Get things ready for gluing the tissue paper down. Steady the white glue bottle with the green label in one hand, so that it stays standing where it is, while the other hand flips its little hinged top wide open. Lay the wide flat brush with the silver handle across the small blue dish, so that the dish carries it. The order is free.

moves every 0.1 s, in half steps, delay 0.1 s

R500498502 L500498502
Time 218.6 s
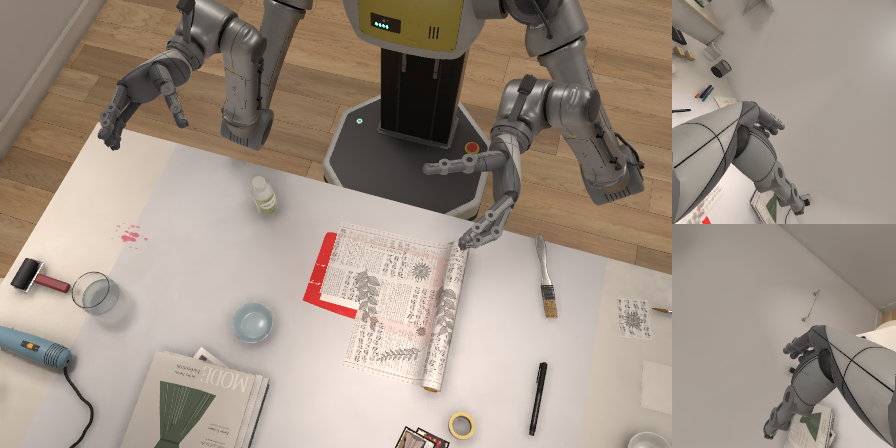C565 R413686379514498401402511486103t509490633i525612635m507613635r489613631e432772440 L531694347409491459461486591104t509510633i525388635m506387635r489387631e621761394

Lt501495501i500497499m500499500
Lt504473505i501484493m500490499r500496499
Lt511435500i503468481m499475495r498487496
Lt517407479i503464474m499463487r495468484
Lt517415465i503475479m498461478r494468482
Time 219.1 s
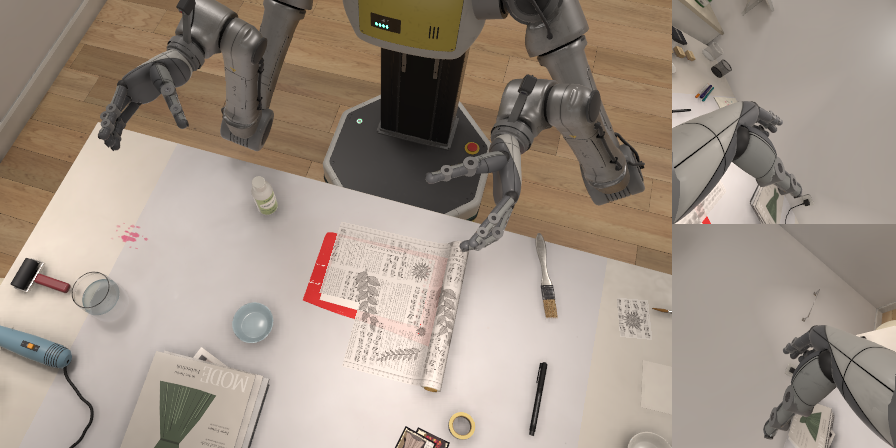C565 R413686379514498401402511486103t509490633i525612635m507613635r489613631e432771440 L531694347409491459461486591093t513483638i526371628m506376634r488382630e621761394

Lt511448469i501489489m499478485r494473479
Li501496495m499489491r497490492
Lt502493492i501498497m500498498
Lt500502501i502506505m500531519r501514511
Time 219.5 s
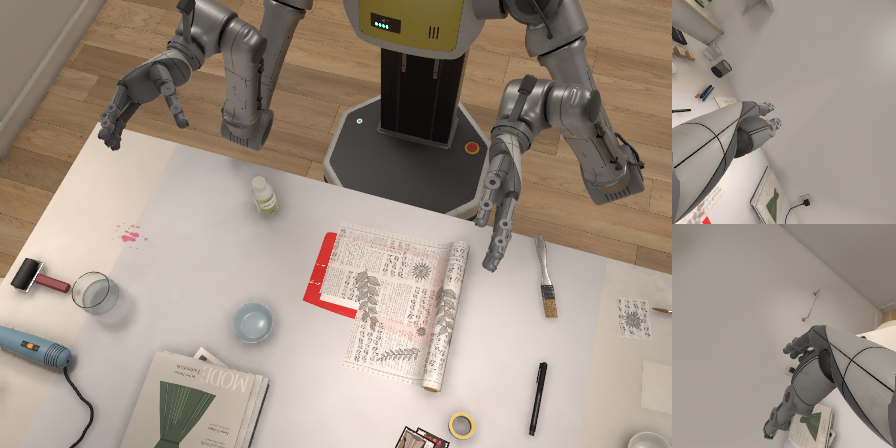C565 R413686379514498401402511486103t509490633i525612635m507613635r489613631e432771440 L531694347409491459461486591039t529399606i528349610m505339615r481346608e621761394

Lt499507500i503515512m500591514r504565522
Lt498514500i502525517m501613470r507605490
Lt498514498i502518511m501581439r507592445
Lt498510501i501510505m501529447r504547438
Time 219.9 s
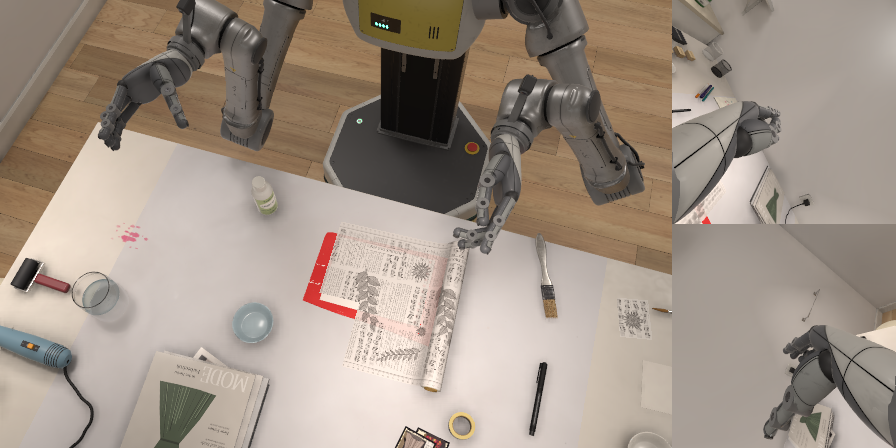C565 R413686379514498401402511486103t509490633i525612635m507613635r489613631e432771440 L531694347409491460461486591000t529403603i531368625m505429627r485414629e621761394

Lt499505499i500505502
Li500500499
Lt500501497i500501499r500499494
R494504501498496502500t501503501i500497501m500496500r500496500 L493500507500502500500t500500499i500497498m500500497
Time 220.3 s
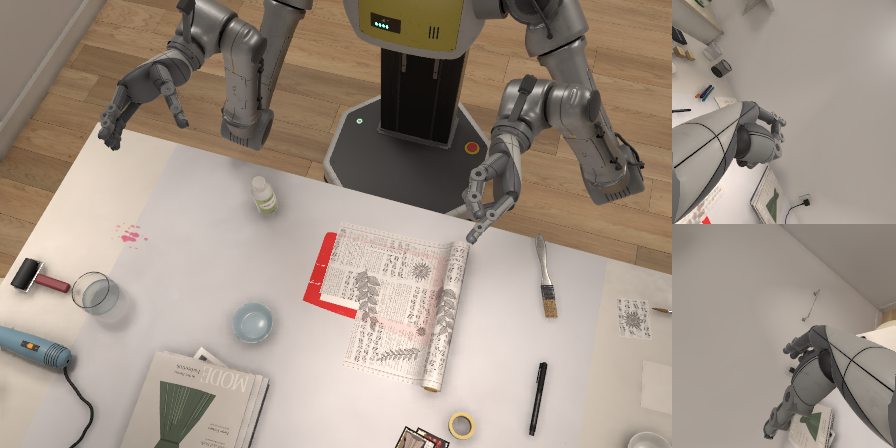C565 R413686379514498401402511486103t509490633i525612635m507613635r489613631e432771440 L531694347409491459461486591000t527414603i531384634m506458576r489461568e621761394

R488514498495488505500t501507501i500493501m500493500r500493500 L484504512502508498500t500501500i500497498r500499497
R479526493493478507500t502510500i500490500m500490500r500490500 L472508520505514495500i501496497
R474536487491472509500t502511500i500490499m500489500r500490500 L461512526507518493500i501496497
R470542488489468512500t502509500i500491499m500490500r500495500 L454518531509520493500i501496497m501500497
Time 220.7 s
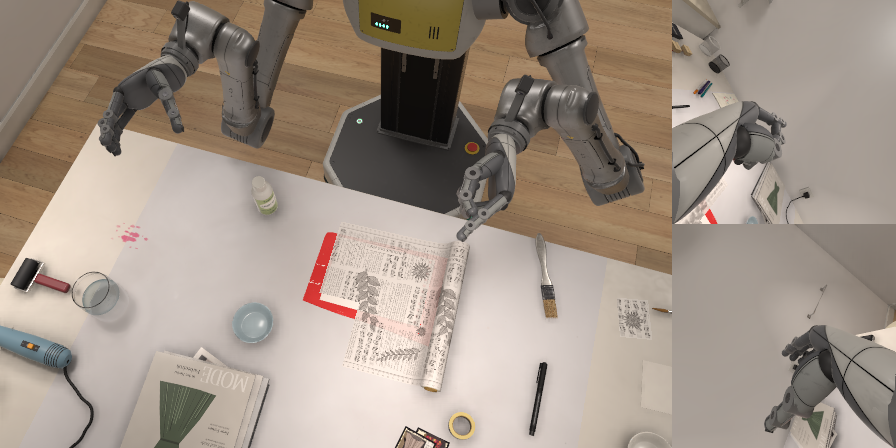C565 R411688378522496403403507477091t510497634i525604636m507606635r489606631e431776446 L528695349407493464465485593000t527415602i530386634m505458575r489460563e621760394

R470548488488466514500t500505500i500498500m500497500r500495500 L448522533511524490500i500496497
R472550490488466514500t501518500i500491501m500494500r500496500 L446524536511526490500i500496497
R476550489490466516500t500501500i500499500m500498500r500497500 L446524536509526491500i500496497
R479550491492466515500t500506500i500494500m500496500r500498500 L446528536509524489500i501496497e474502489
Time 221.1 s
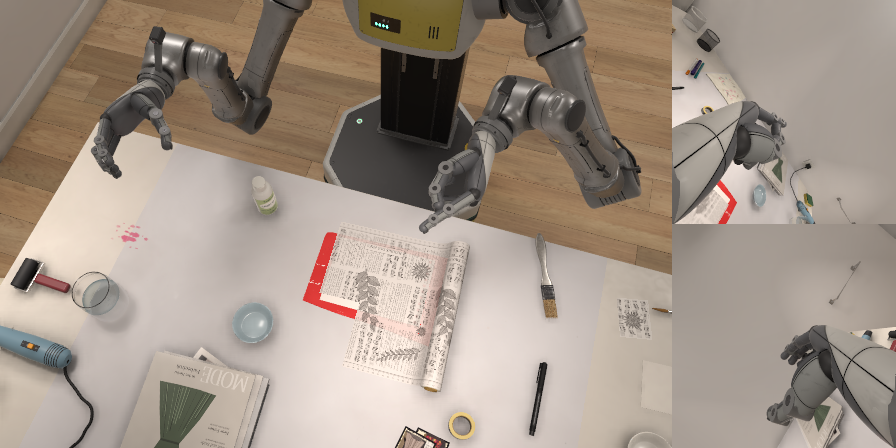C565 R407698374545493411411496455072t512508634i525596636m507597635r489598631e426784462 L517700356402501479479480596000t527415602i530386634m506457574r489460563e618759391

R481552495492466517500t499492500i500503500m500501500 L444528536509524489500i501496497
R486554498495466519500i500502500 L443530538506524487500i501496497
R492554499497466519500 L443532540506524487500i500496497
R496554501499468520500 L445532542506522487500i500496497
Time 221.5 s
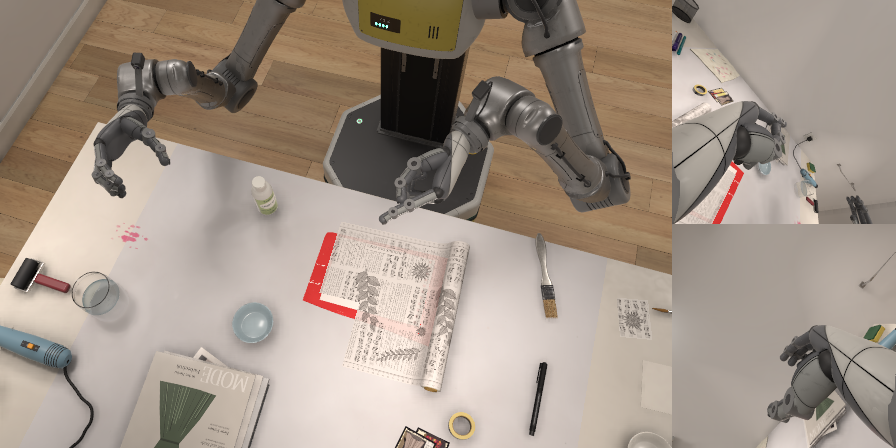C565 R404709373566496425426483435071t512508634i525595636m506595635r489596631e414784480 L505706364401510496494475597000t527415602i531386634m506457574r489460563e612758388

R503556504501468520500 L445534542506520485500i500496497
R509556507505468520500 L445534542506520483500i501496497
R514556510507468521500 L447536542506518483500i501496497e455498484
R520556513509468521500 L449536541504516483500i501496497e452498487
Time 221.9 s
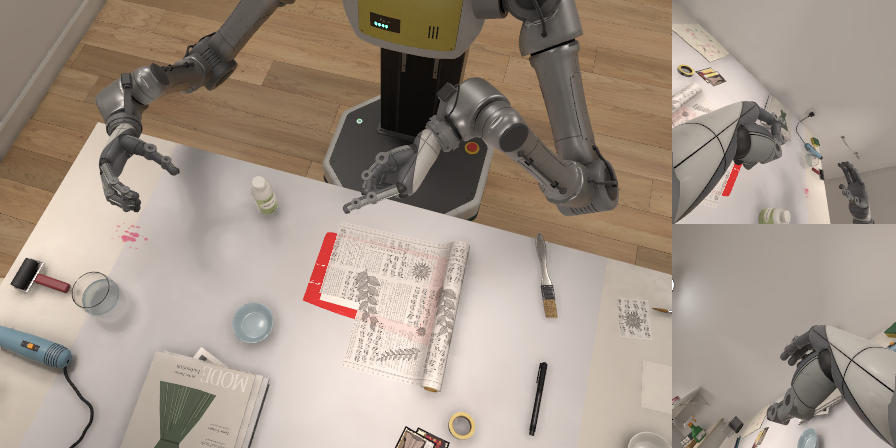C565 R405721374582506443446474420073t511506634i525596636m507596635r489596631e403777491 L493714373403520512506471595000t527415602i530386634m506457574r489460563e605757385

R527554516511468521500 L450538543503514481500i501496497e450496487
R531554518513468520500 L450538543503512481500i501496497
R533556522515468522500 L451540543503510479500i500496497
R538556523517468520500 L452540545503508479500i500496497
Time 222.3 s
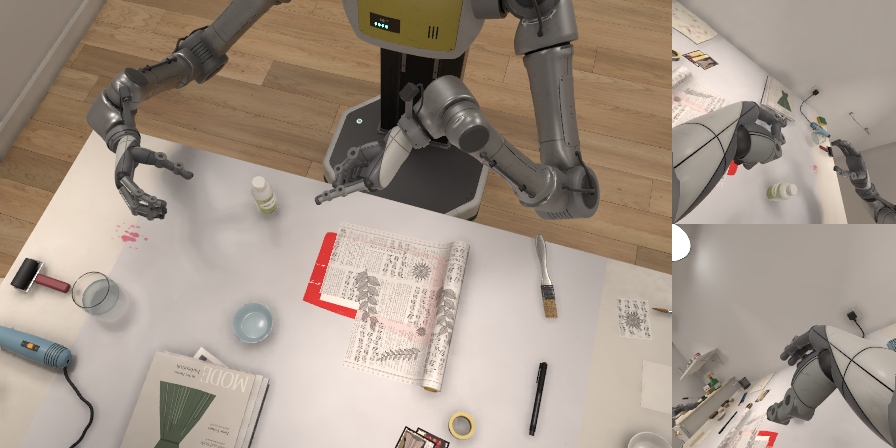C565 R410734377590521463469474409073t511506634i525596636m507596635r489596631e399773492 L482723381408531522511466594000t527415602i531386634m506457574r489460563e594756382

R542556522517468520500 L454540545503508479500i500496497
R546556524519468518500 L454542545503506479500i501496497
R548558526519468518500 L454542545501506478500i501496497
R546558526518468516500 L458540544501504480500i501496497e433492499
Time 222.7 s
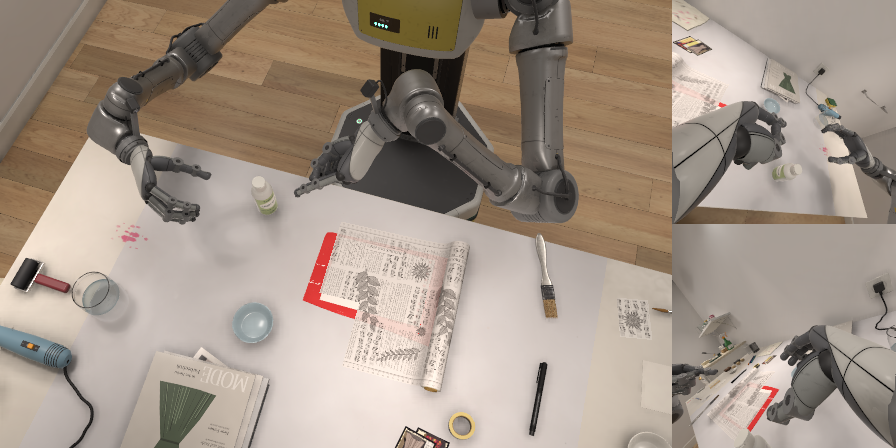C565 R418747383592536487493483402073t511506634i525596636m507596635r489596631e396770492 L471733391414543528511462592000t527415602i530386634m506457574r489460563e583754379

R546558526520470513500 L463536537503502481500i500496497e440498502
R542550522518476512500 L472530530504502485500i500496497
R533538518514480510500 L479522523502502488500i500496497
R520520511507488507500 L490512516i501496497
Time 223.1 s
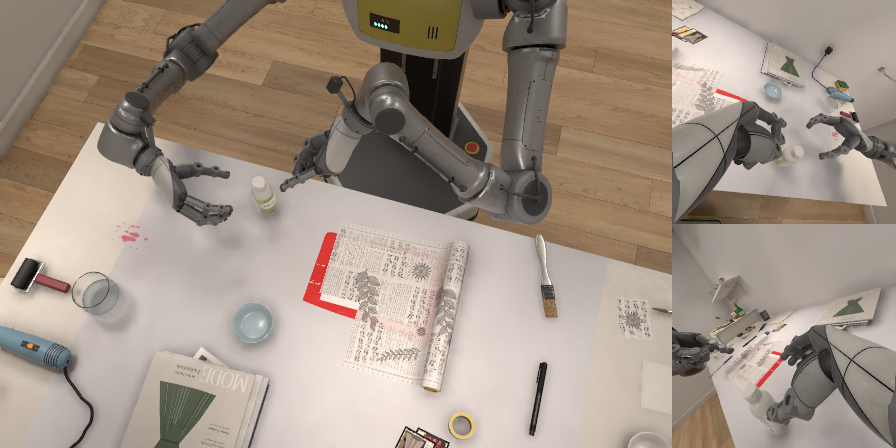C565 R427760389589545511514496401073t511506634i525596636m507596635r489596631e395768490 L463741398421553531508459591000t527415602i530386634m506457574r489460563e570753379

R509506505 L497504506i501496497
R504500501 Li501496497
Li501496497
Li500496497
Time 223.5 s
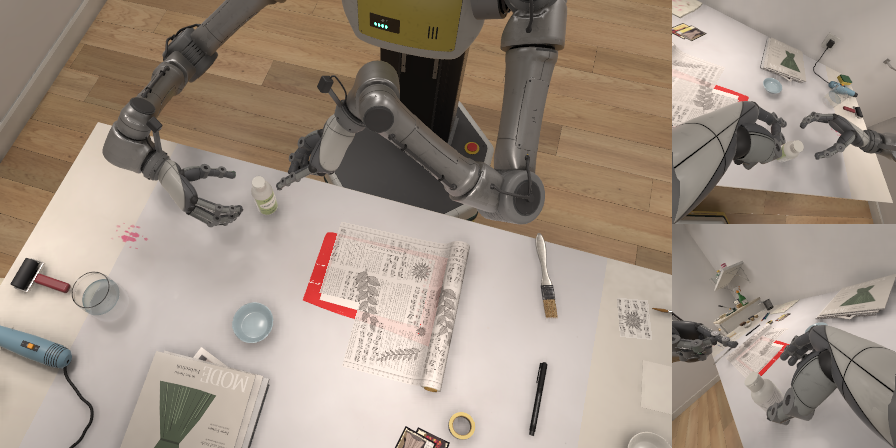C565 R429763391587547517520500402073t511506634i525596636m507596635r489596631e395767489 L461743400423556532507458591000t527415602i530386634m506457574r489460563e568752379

Li500496497
Li500496497
R505496503 L504496501i501496497
Li501496497
R504496501 L504498501i501496497
Li500496497
Li500496497
R505502503i500499500m500498500r500498500 Li500496497
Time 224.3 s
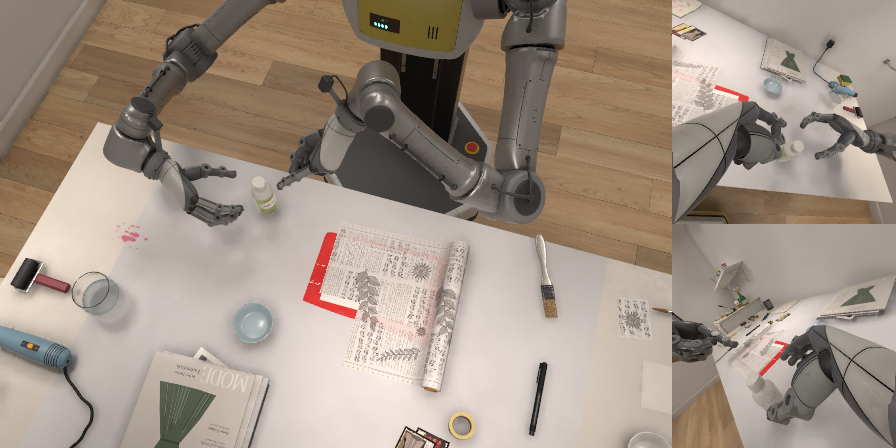C565 R429762391587547517520500402073t511506634i525596636m507596635r489596631e395767489 L462743400423556532507458591000t527415602i531386634m506457574r489460563e568752379

R519514505500498500500t500503500i500497500m500497500r500497500 Li501496497
R536528509 Li501496497
R550538511 Li501496497
R554538513t500503500i500497500m500498500r500496500 Li501496497
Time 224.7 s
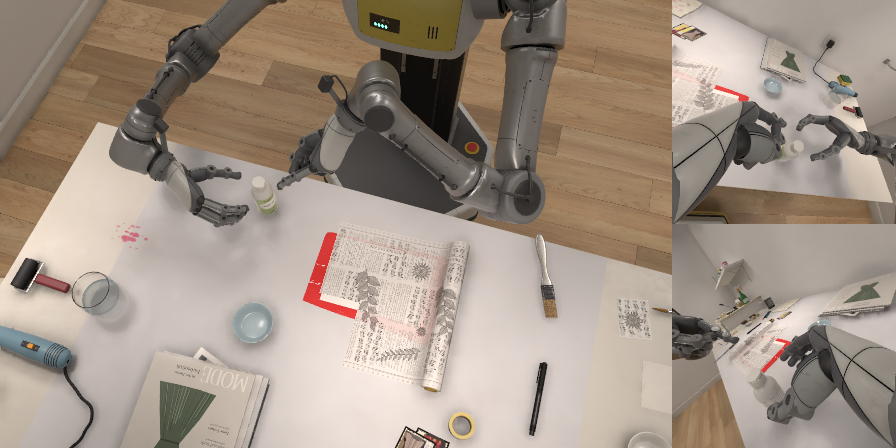C565 R433766392587547518521500402069t512508634i525593636m506593635r489594631e396769490 L462743400423556532507458591000t527415602i531386634m506457574r489460563e568752379

R550530513t500515499i499491500m500494500r500496500 Li500496497
R540518509t500501500i500498500m500497500r500497500 Li500496497
R523508505t500501500i500499500m500498500 L502498502i500496497
Li501496497
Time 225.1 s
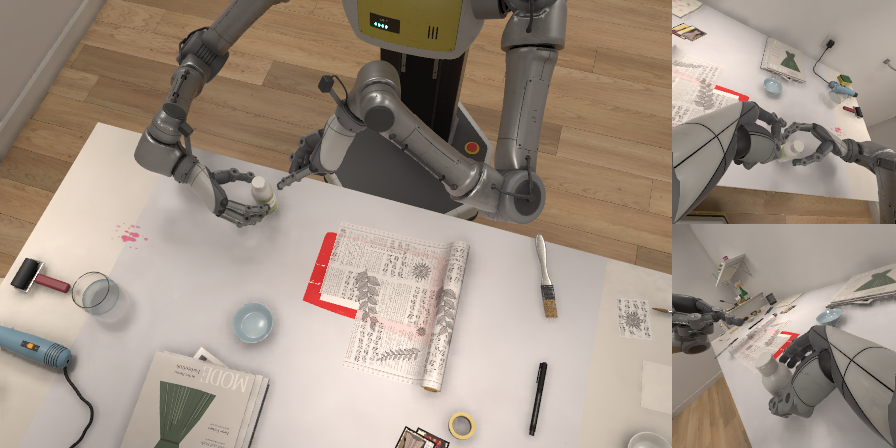C565 R442772394587547518521500402055t513517634i524587636m506589635r489590631e400775494 L462743400423556532507458591000t527415602i530386634m506457574r489460563e568752379

R502498502 Li501496497
Ri500498500m500498500r500498500 Li501496497
Rt501504500i500495500m500495500r500495500 Li501496497
Rm500495500r500495500 Li500496497
Rt501504500i500495500m500495500r500495500 Li500496497
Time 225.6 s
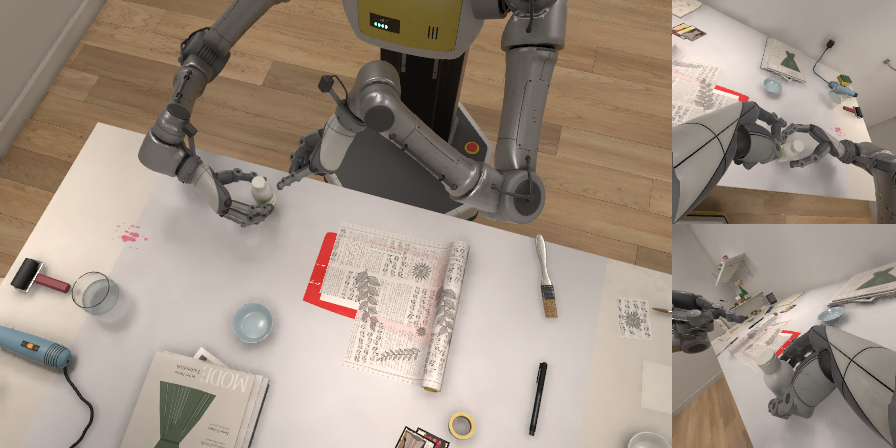C565 R443773394587547518520500402054t513515634i525586636m506586635r489587631e400775494 L462743400423556532507458591000t527415602i531386634m506457574r489460563e568752379

Rt501504500i500495500m500495500r500495500 Li500496497
Rt501504500i500495500m500495500r500495500 Li501496497
Rt501504500i500494500m500495500r500495500 Li501496497
Rt501505500i500494500m500495500r500495500 Li501496497
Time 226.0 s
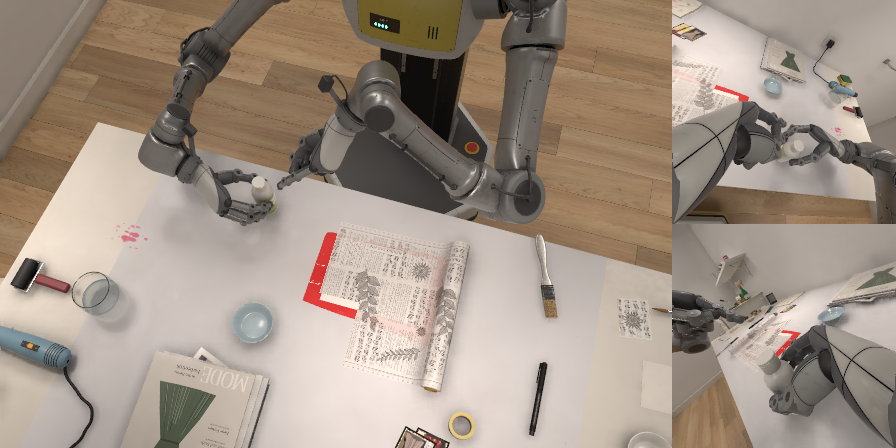C565 R443773394587547518520500402043t513520634i525579636m506580635r489581631e400775494 L462743400423556532507458591000t527415602i530386634m506457574r489460563e568752379

Rt500500499i500494500m500495500r500495500 Li500496497
Ri500494500m500500499r500495500 Li500496497
Rt501509499i500496499m500497499r500494500 Li500496497
Rt502525495i499491497m500495498 Li501496497
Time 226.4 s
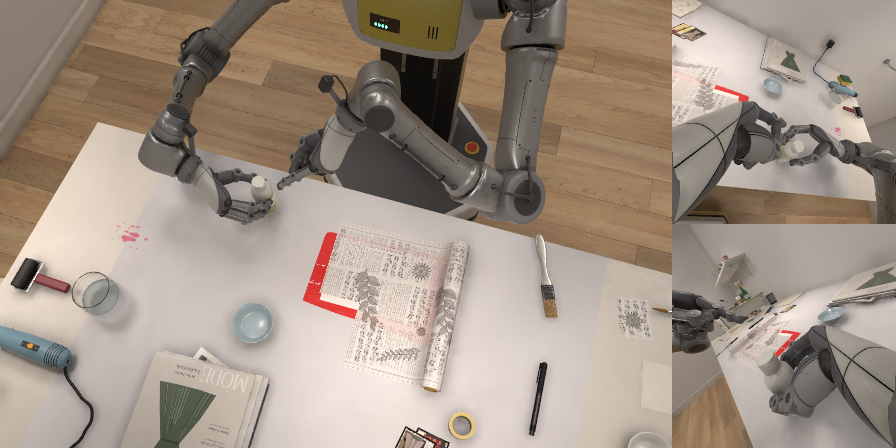C565 R443773394587547518520500402040t513518634i525573636m506577635r489574631e400775494 L462743400423556532507458591000t527415602i530386634m506457574r489460563e568752379

Rt504537490i499485495m500490497r500495499 Li501496497
Rt504538488i498482494m500489497r500494498 Li501496497
Rt504537488i498481494r500493498 Li501496497
R502502502t504536488 Li500496497
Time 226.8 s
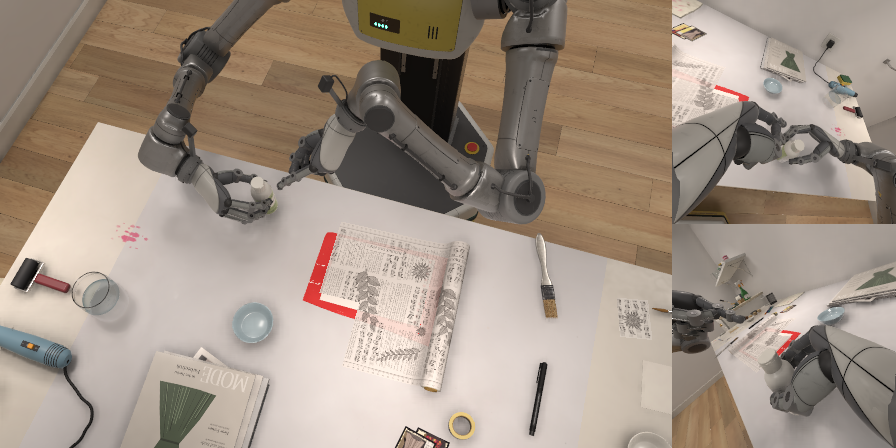C565 R443773394587547518520500402036t514523634i525573635m507577635r489574632e400775494 L462743400423556532507458591000t527415602i531386634m506457574r489460563e568752379

R502504502t504536488m499488496 Li500496497
R502506502t504536488 Li500496497
R502508500t504536488 Li501496497
Rt504536488 Li501496497
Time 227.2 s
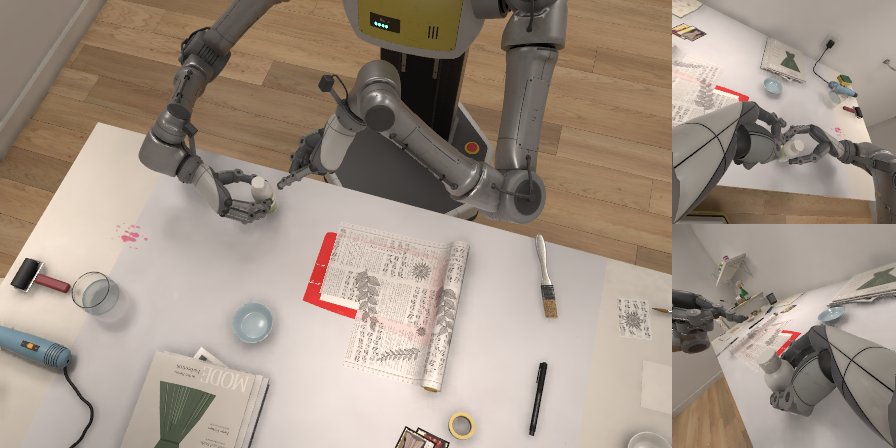C565 R443773394587547518520499402036t514523634i525573635m506576635r489574632e401775494 L462743400423556532507458591000t527415602i530386634m506457574r489460563e568752379

R500508500t503536488 Li501496497
Rt503536488 Li501496497
Rt503536488 Li500496497
Rt503536488 L498502502i500496497
Rt503536488 L489516508500500498500i500496497
Rt503536488 L480532513i501496497
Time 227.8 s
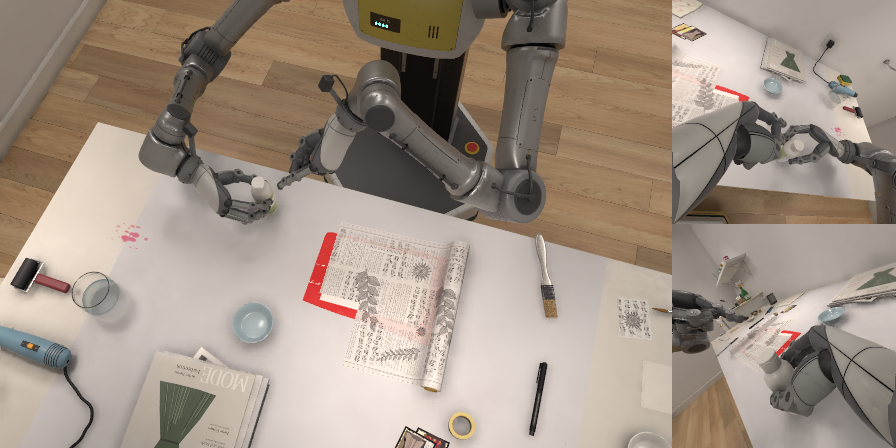C565 R443773394587547518521499402036t514522634i525573635m506576635r489574632e401775494 L461743401423556532507458591000t527415602i530386634m506457574r489460563e568752379

Rt503536488 L472544516i501496497
Rt503536488 L472548516i501496497e487530522
Rt503536488 L472544514i500496497e487530522
Rt503536488 L478538513i500496497
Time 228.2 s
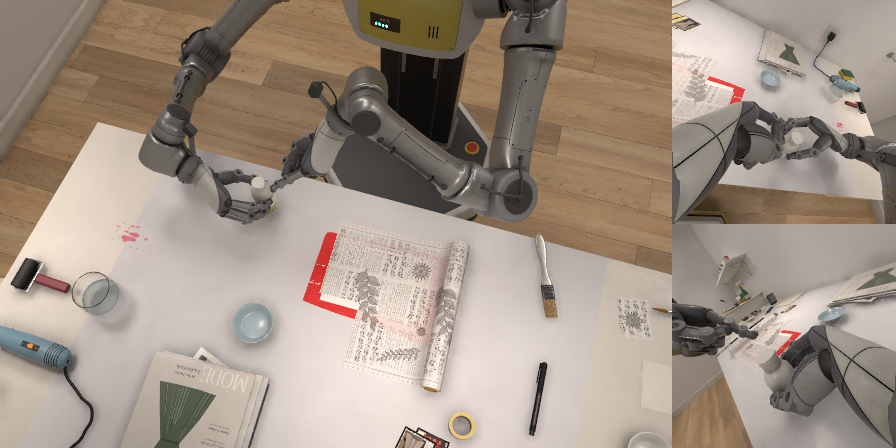C565 R443773394587547518521499402036t514522634i525573635m506576635r489574632e401775494 L455753404424556532507458591000t527415602i531386634m506457574r489460563e564758384

Rt503536488 L482526515i500496497
Rt503536488 L486512514i501496497
Rt503536488 L488504514i501496497
Rt503536488 L488498514i501496497
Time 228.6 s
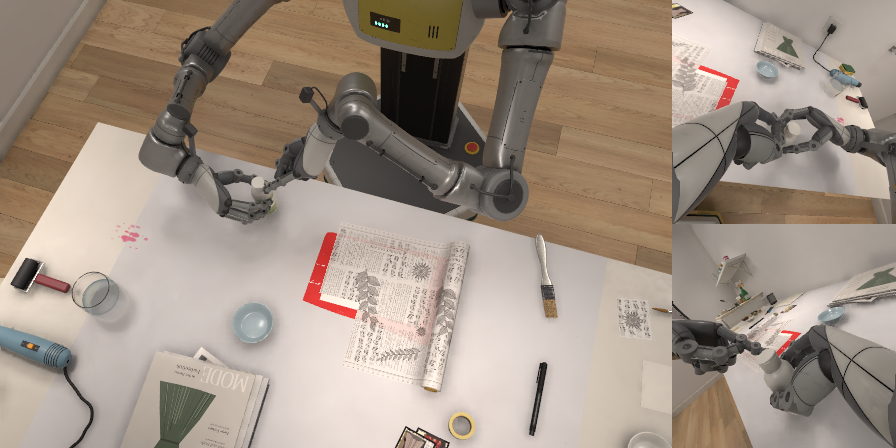C565 R443773394587547518520499402036t514522634i525573635m506576635r489574632e401775494 L451758406424556532507458591000t527415602i530385634m506457574r489460563e561760385

Rt503536488 L490494514i501497497
Rt503537488m500489497 L489490512i501498497
Rt503537488i498483495 L493486507m500500497
Rt503537488 L497482505i502503499
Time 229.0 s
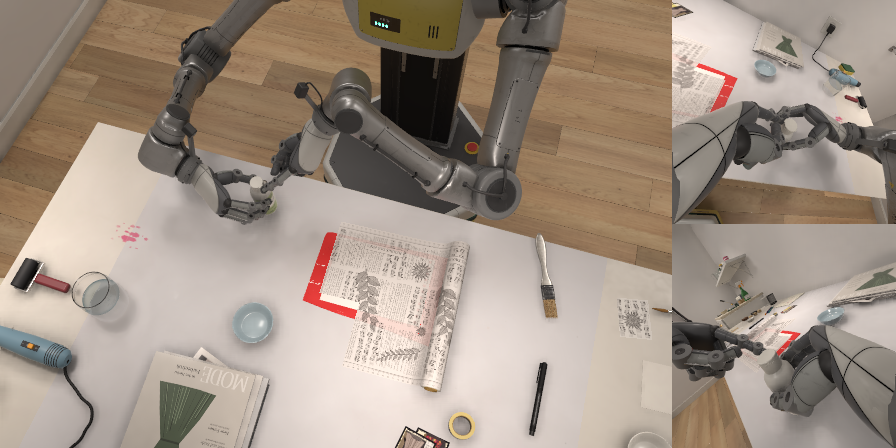C565 R443773394587547518520499402036t514522634i525573635m507576635r489574631e401775494 L449757408424557531506459591000t527415602i530378630m506457574r489460563e559759386

Rt503537488 L499480504i503505501
Rt503537488 L497480506e492476487
Rt503536488 L488488514i501504502m500500497e487464482
Rt503536488 L480494519i499501502e481456480
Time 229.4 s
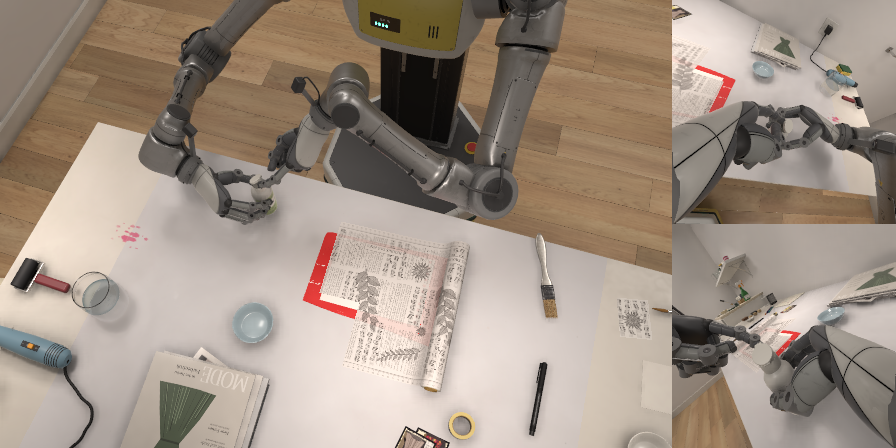C565 R443773394587547518520499402036t514522634i525573635m507576635r489574631e401775494 L448754409424556531507458591000t527415602i532381629m506457573r489460563e557756384

Rt503536488 L479500521i499497500e478460485
Rt503536488 L481502521i499499501e479474493
Rt503536488 L482502519i500501501e480484499
Rt503536488 L486502516i500503501m501500498e484484498
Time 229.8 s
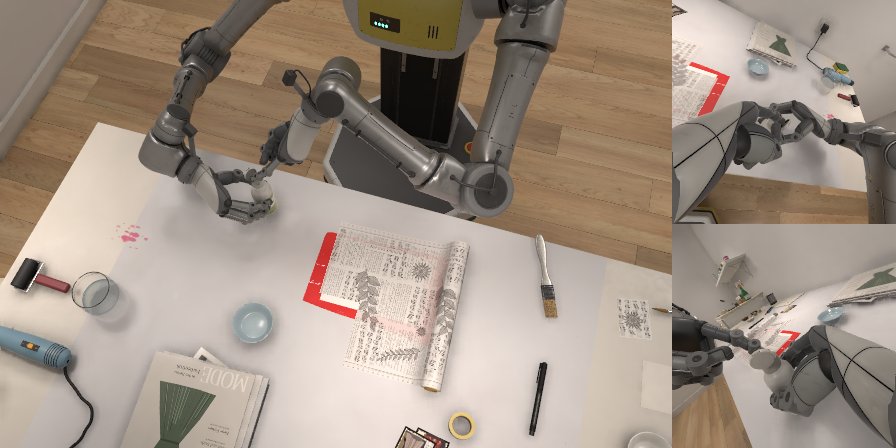C565 R443773394587547518520499402036t514522634i525573635m507576635r489574631e401775494 L444754413424556531507459591000t527415602i531379630m505457571r489460563e553749381

Rt503536488r500493498 L491500509e491480493
Rt503536488 L499494504e497476490
Rt503536488 L510478497i499500500m500500498
Rt503536488r500494498 L519464493
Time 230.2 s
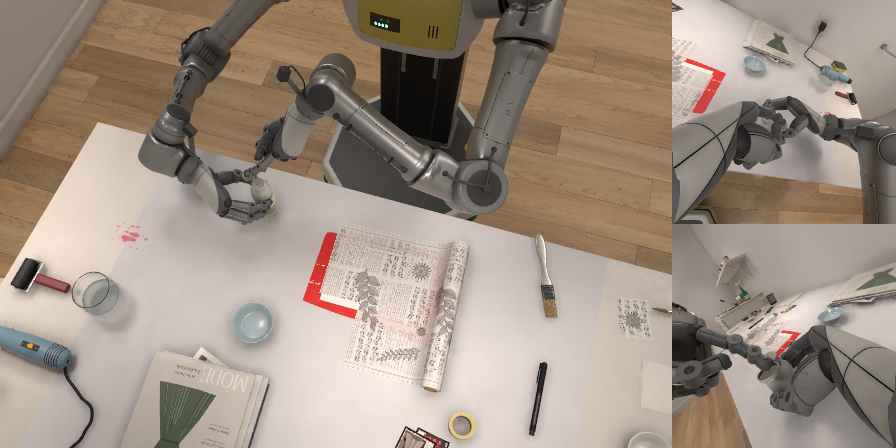C565 R443773394587547518520499402036t514522634i525573635m507576635r489574631e401775494 L442754415424556532507459591000t527415602i531382631m506457571r489460563e550744380

Rt503536488 L523458491
Rt503536488 L519462491
Rt503536488 L511478494
Rt503536488r500494499
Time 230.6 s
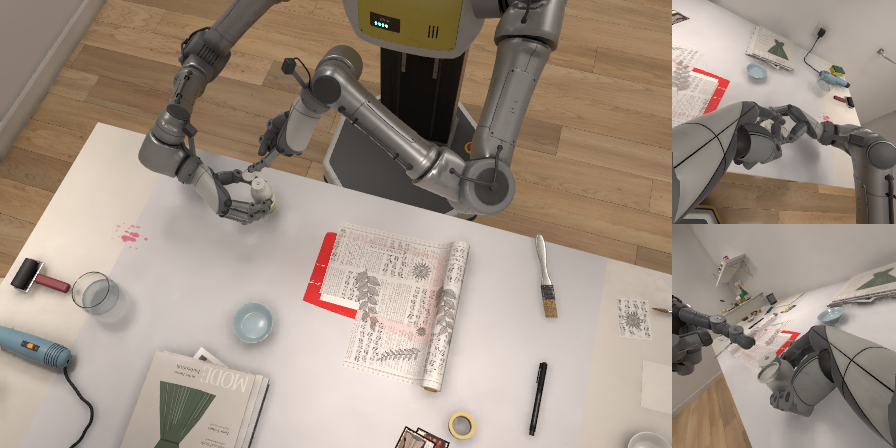C565 R443773394587547518520499402036t514523634i525573635m507576635r489574631e401775494 L445746414424556532507459591000t527415602i531382631m506457570r489460563e552739378

Rt503536488
Rt503536488
Rt503536488i498482494m499488496
Rt503536488r500494498
R502504502t503536488 L510490497
R502500502t503534490i498483495m499489496 L519476493
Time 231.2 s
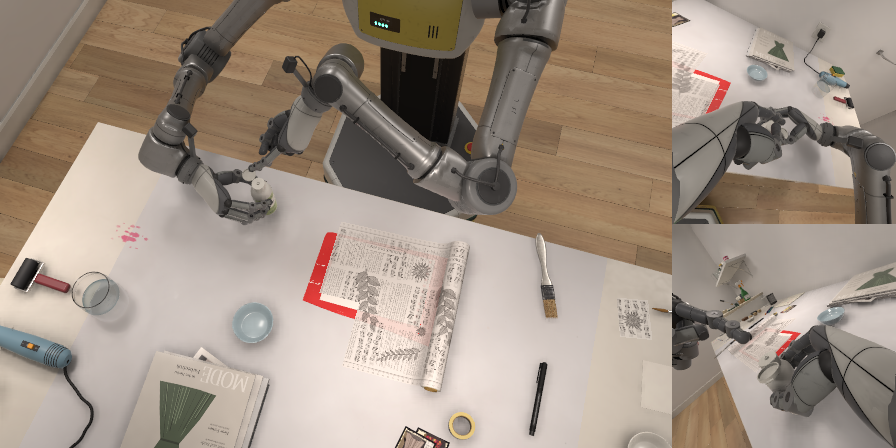C565 R443773394587547518520499402036t514522634i525573635m507576635r489574631e401775494 L446745413424556532507458591000t527415602i531382631m506457570r489460563e552739377

R502498502t501517497i499492498m500495499r500497500 L533462487
R502496502t500500499i500501500m501500500r500500501 L542450484
Rt500500499m500501500r500501500 L542450486e526480484
Rt500500499i500501500 L535458487
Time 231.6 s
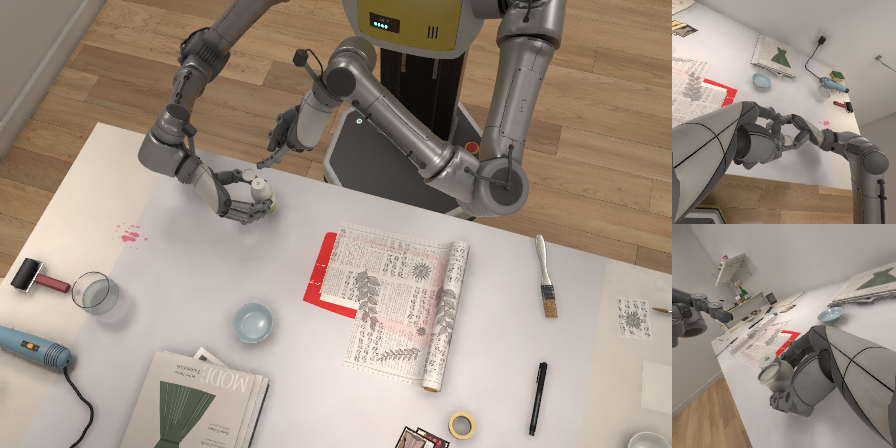C565 R443773394587547518520500402039t514520634i525574635m507577635r489575632e400775494 L452737410424556531507459591000t527415602i531382631m506457570r489460563e556735375

Rm500501500r500501500 L521474493
Rt500500501i500501500m500501500r500502500
R502498502t499496501i500506500m500505500r500506500
Rt499494500i500511500m500508500r500509500
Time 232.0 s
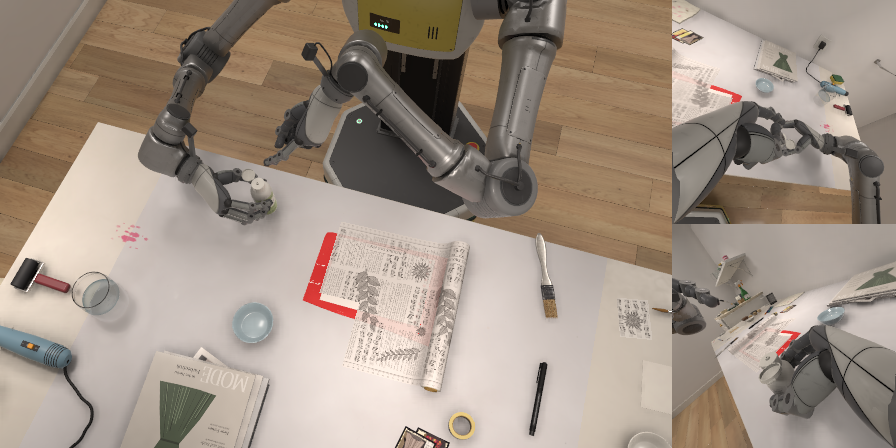C565 R443773394587547518520500402043t513519634i525577635m507579635r489578631e400775494 L456733409424556532507458591000t527415602i531382631m506457570r489460563e559732373

Rt499492500i500512500m500511500r500511500
Rt499492500i500512500m500511500r500512500
Rt499492500i500511500m500511500r500511500
Rt500498500i500502500m500503500r500503500
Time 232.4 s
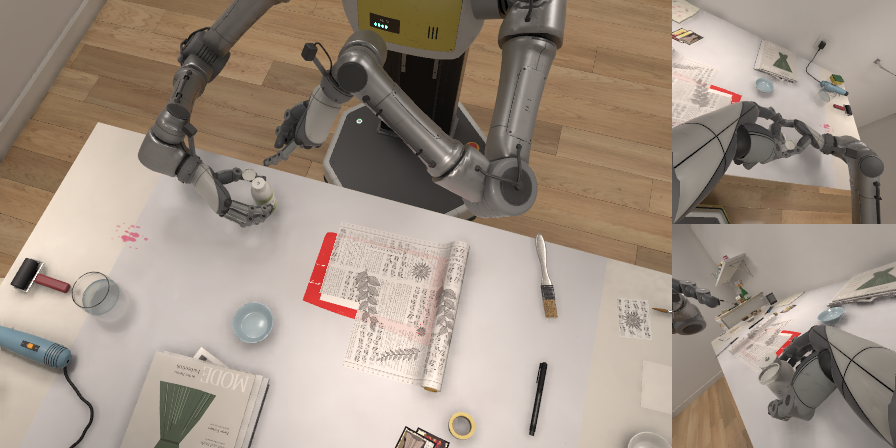C565 R443773394587547518520500402064t512510634i525590636m507592635r489591631e400775494 L456733409424556532507458591000t527415602i531382631m506457570r489460563e559732373

R492494499i500499500r499500500
R473486496t500498500i500502500m500501500r500502500
R458476492t499495500i500507500m500505500r500506500
R452466491t499495500r500506500
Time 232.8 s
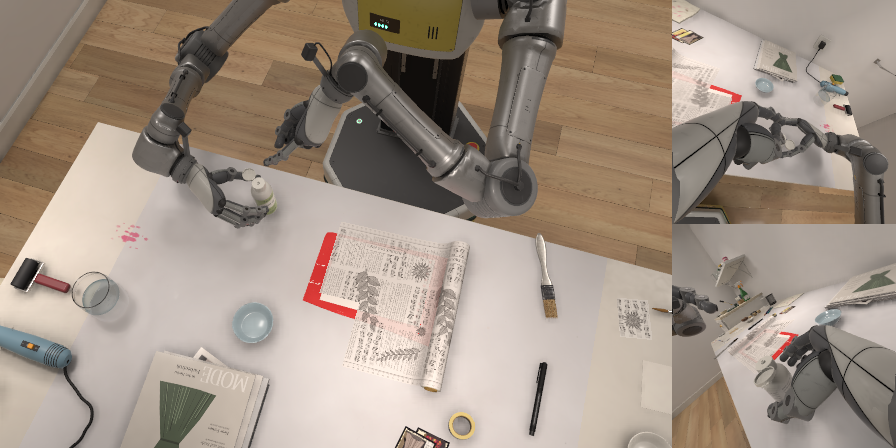C565 R439771393587547518520500402070t512508634i525594636m507595635r489594631e399774493 L456733409424556532507458591000t527415602i531382631m506457570r489460563e559732373

R459446494
R469420496
R477404497
R479396497500502502500 L504498501
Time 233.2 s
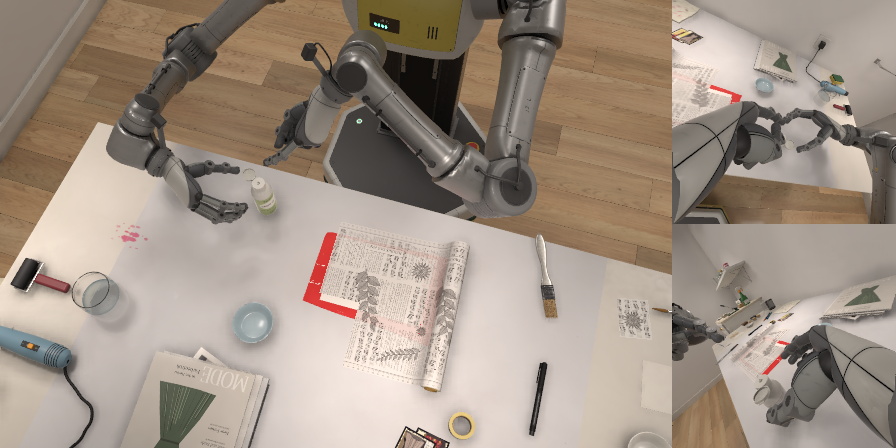C565 R431758392587547518520500402078t511504634i525599636m507599635r488599631e394767490 L456733409424556532507458591000t527415602i531382631m506457570r489460563e559732373

R478406501500510500500e476462489
R475420508500522500500e482474515
R471442512500530500500
R472460514500534498500
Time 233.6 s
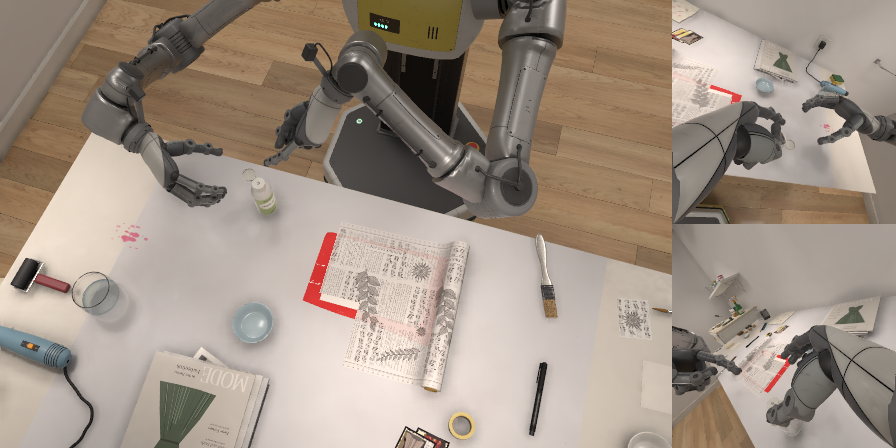C565 R426740392588548509510500400079t511504634i525599636m507599635r488599631e389759489 L456733409424556532507458591000t527415602i531382631m506457570r489460563e559732373

R474472514500536498500
R476476513500538500500
R478476513500536500500
R478476513500536500500
